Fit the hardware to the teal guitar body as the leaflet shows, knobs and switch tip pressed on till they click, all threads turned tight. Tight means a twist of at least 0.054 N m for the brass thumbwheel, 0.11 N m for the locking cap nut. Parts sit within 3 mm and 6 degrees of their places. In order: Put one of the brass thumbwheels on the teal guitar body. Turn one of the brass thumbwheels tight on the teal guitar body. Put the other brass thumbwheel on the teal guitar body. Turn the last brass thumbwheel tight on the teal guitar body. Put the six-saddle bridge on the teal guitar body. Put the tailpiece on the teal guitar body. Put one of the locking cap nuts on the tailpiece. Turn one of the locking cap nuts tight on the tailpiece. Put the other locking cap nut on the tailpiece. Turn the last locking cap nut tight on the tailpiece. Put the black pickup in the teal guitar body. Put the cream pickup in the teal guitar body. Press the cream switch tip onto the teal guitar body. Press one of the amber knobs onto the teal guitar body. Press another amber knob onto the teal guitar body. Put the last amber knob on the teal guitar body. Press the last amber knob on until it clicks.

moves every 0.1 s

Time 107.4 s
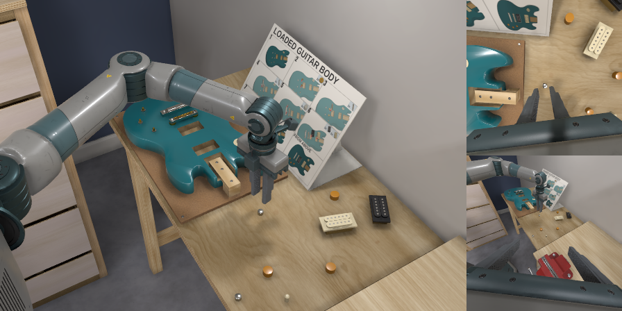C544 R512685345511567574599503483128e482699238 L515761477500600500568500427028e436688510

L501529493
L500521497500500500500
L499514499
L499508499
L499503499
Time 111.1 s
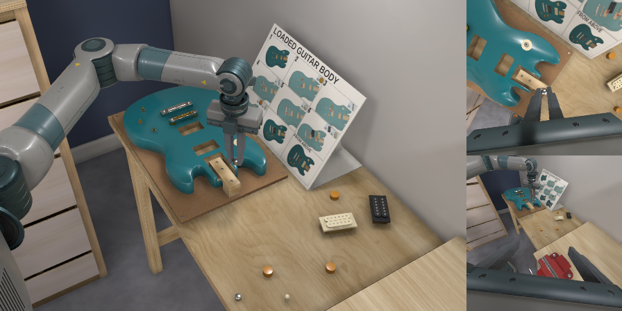C544 R511685345511567574599503483128e482699238 L496746500501600500597499475015e413684519

L446496564500454500500
L446497564500454500500
L445498565500453500500
L445499565500453501500
L445499565500453501500
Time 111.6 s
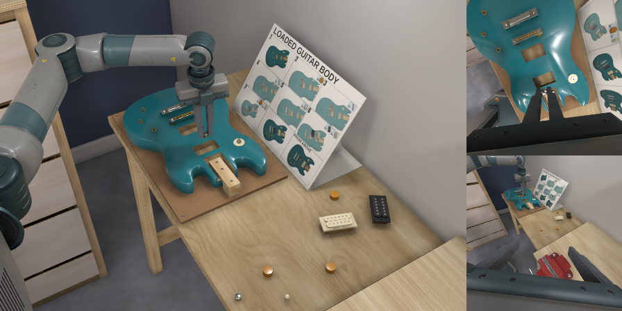C544 R511685345511567574599503483128e482699238 L476746525500600499593500537015e390683522

L446499565501454500500
L446499565501454500500
L447501564501454500500e467500498
L448503561501456500500e472501498
L455507553501462500500e480502499
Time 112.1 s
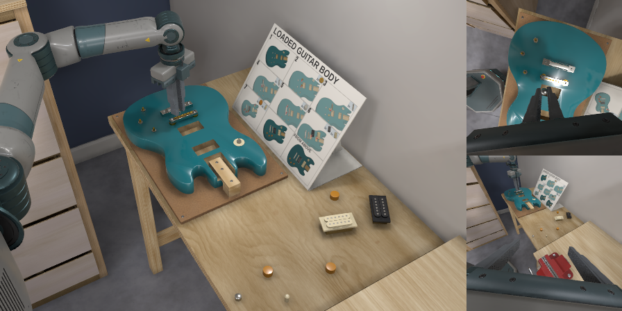C544 R511685345511567574599503483128e483699238 L455746550500600499554500584015e375682521

L463510543501469500500
L476514527501480501500
L486515514
L495513504
L498510501
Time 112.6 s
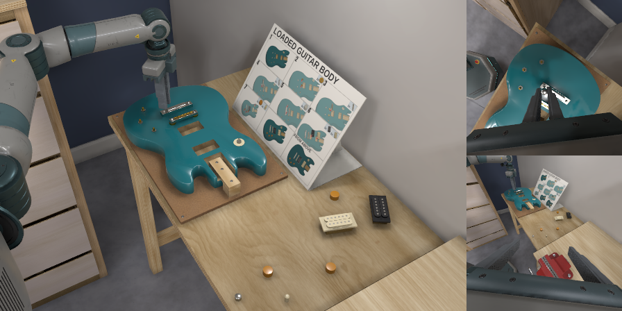C544 R511685345511567574599503483128e482699238 L446752561500600500529500596015e371682521

hold
L499502499500500499500
hold
hold
hold
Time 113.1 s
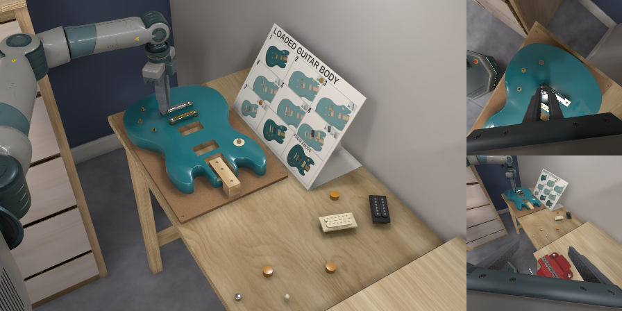C544 R511685345511567574599503483128e482699238 L446754561500600500529500596015e371682520

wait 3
L497499500
L496500500
L495501500
L496501500
hold
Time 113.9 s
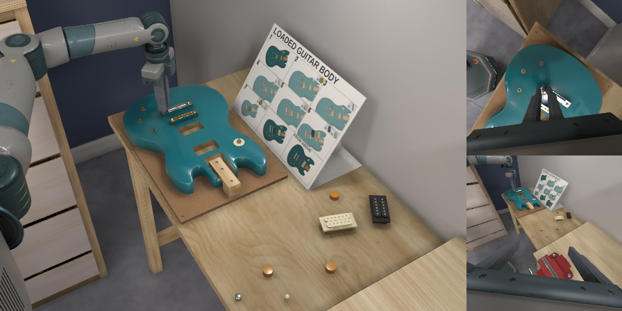C544 R511685345511567574599503483128e482699238 L445754562500600500529500596015e370682520

L498501500
L499502499
L499503499
L499503499
L499503499
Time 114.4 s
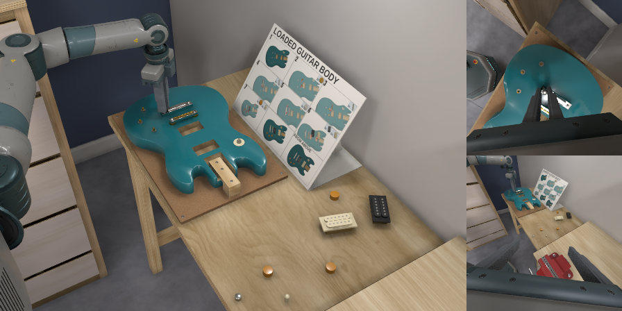C544 R511685345511567574599503483128e482699238 L445755562500600500529500596015e370682520

hold
hold
hold
L499500499500523500500
L499500499500547500500
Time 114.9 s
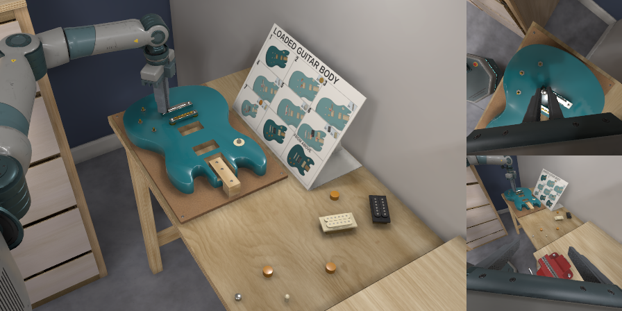C544 R511685345511567574599503483128e482699238 L445756562500600500538500593015e370682520

L499500499500567500500e502501501
L499500499501576500500
L499500499501579500500
L499500499501580500500e502501501
L499500499500580500500
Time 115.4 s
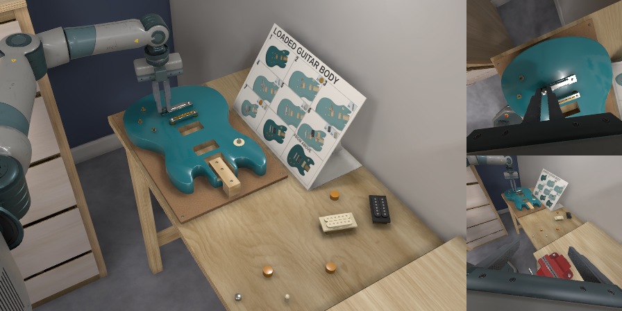C544 R511685345511567574599503483128e482699238 L445756562500600500598500518015e370682520

L499500499500580500500
L499500499500580500500e501502501
L499500499500580500500
L499500499500580500500
L499500499500580500500
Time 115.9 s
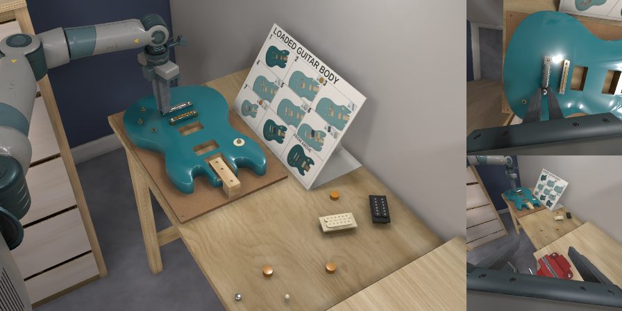C544 R511685345511567574599503483128e482699238 L445756562500600500563500423015e370682520

L499500499501580500500e501501501
L499500499501580500500
L499500499500580500500
L499500499500580500500e502502501
L499500499500580500500
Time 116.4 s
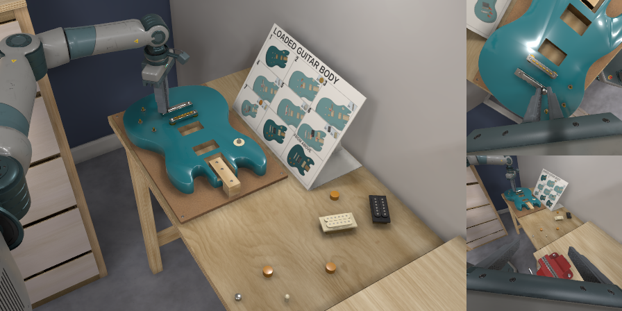C544 R511685345511567574599503483128e482699238 L445756562500600500463500407015e370682520

L499500499500581500500
L499500499500581500500
L499500499500580500500e502501501
L499500499500580500500
L499500499500580500500
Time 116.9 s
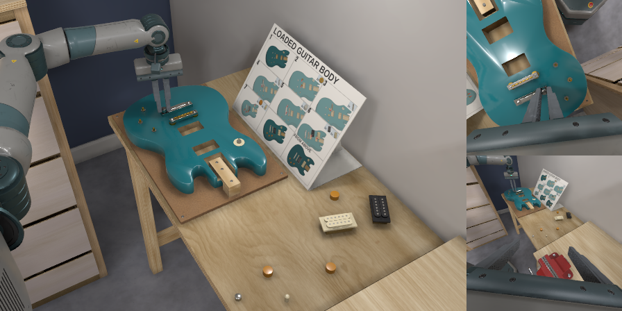C544 R511685345511567574599503483128e483699238 L445756562500600500401500487015e370682520

L499500499501580500500
Re500500501 L499500499501580500500e501502500
L499500499501579500500
L499499499500561500500
L499499499500538500500
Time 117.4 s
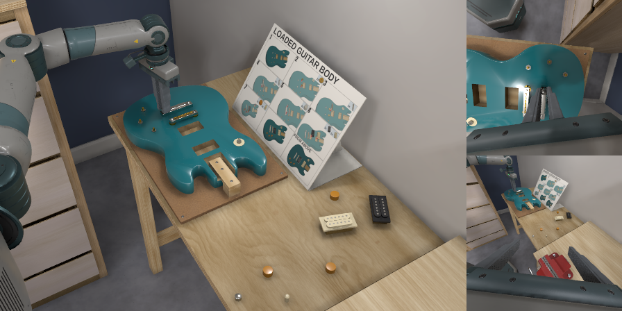C544 R511685345511567574599503483128e482699238 L445756562500600500435500576015e370682520

hold
hold
hold
hold
L499499499500500500510
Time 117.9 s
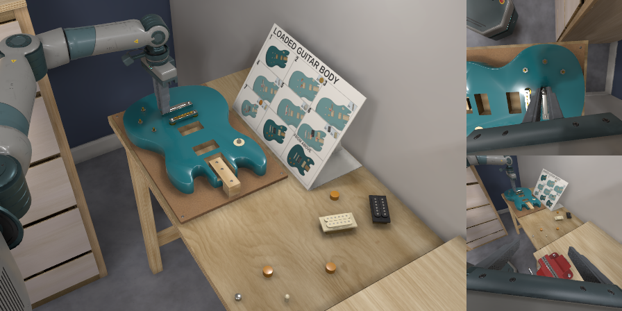C544 R511685345511567574599503483128e482699238 L445756562500600500442500581015e370682520

L499499499500500500507
hold
hold
L499499499500499500500
L499499499500481500500
L499499499500458500500
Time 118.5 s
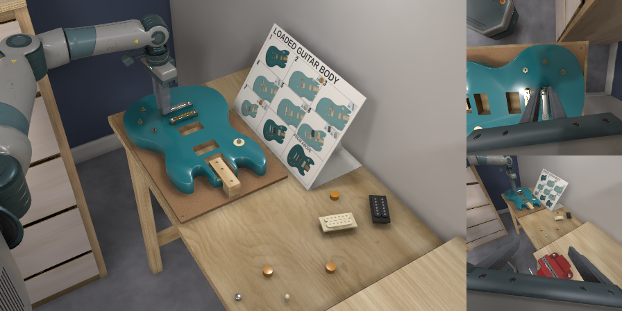C544 R511685345511567574599503483128e482699238 L445756562500600500439500579022e370682520

L499498499500437500500e502501501
L500498499500427500500
L500498499500423500500
L499499499500421500500e502501501
L499499499500421500500
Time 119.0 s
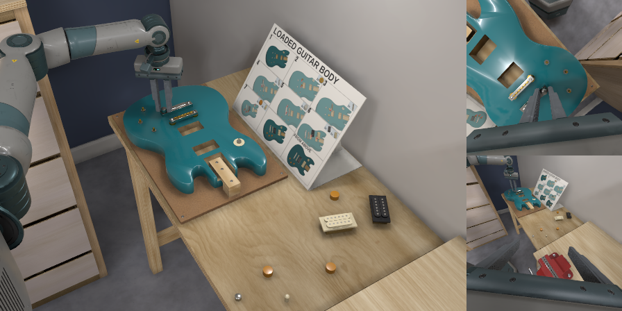C544 R511685345511567574599503483128e482699238 L445756562500600500400500500022e371682520

L499499499500421500500
L499498499500421500500
L499498498500421499500e500501501
L499498498500420499500
L499499499500420499500
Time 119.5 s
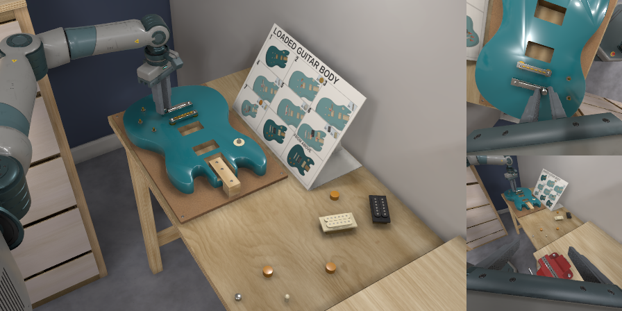C544 R511685345511567574599503483128e483699238 L445756562500600500452500412022e370682520

L499499499500420500500e502501501
L499499499500421500500
L500498499500421500500
L499498499500421500500e502501501
L499498499500421500500
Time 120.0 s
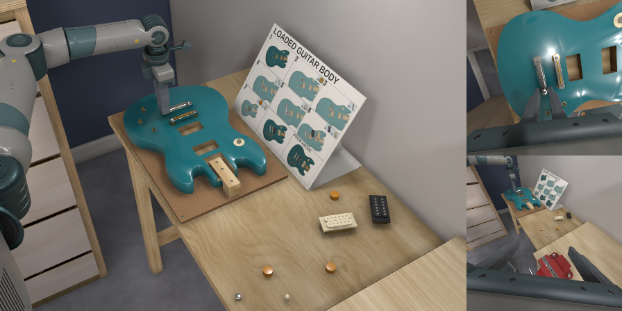C544 R511685345511567574599503483128e483699238 L445756562500600500554500416022e370682520

L499499499500421500500
L499499499500420500500
L499499499500420500500e501501501
L499499499500420500500
L499498499500421500500
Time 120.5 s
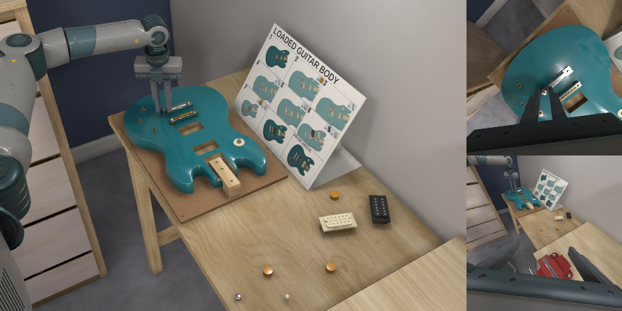C544 R511685345511567574599503483128e483699238 L445756562500600500600500507022e370682520

L499498499500421500500
L499498499500421500500e502501501
L499499499500421500487
L499499499500435500500
L499499499500458500500
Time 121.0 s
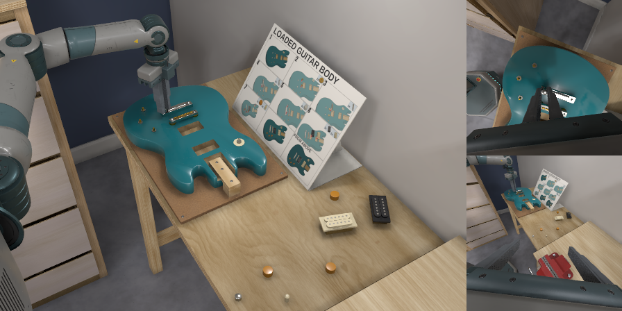C544 R511685345511567574599503483128e483699238 L445756562500600500545500589015e370682520

hold
hold
L499499499500513500500
L499499499500537500500e502502501
L499499499500559500500
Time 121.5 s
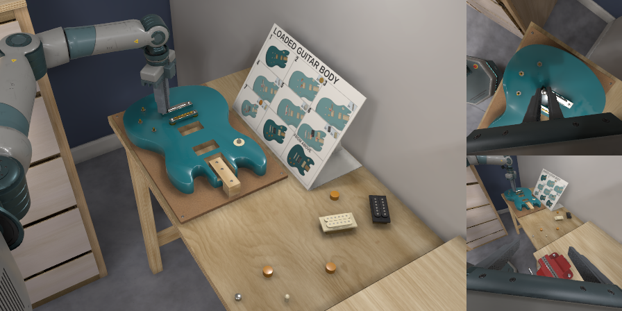C544 R511685345511567574599503483128e483699238 L445756562500600500541500591015e370682520

L499499499500572500500
L499499499500577500500e502502501
L499499499500578500500
L499499499501579500500
L499499499501579500500
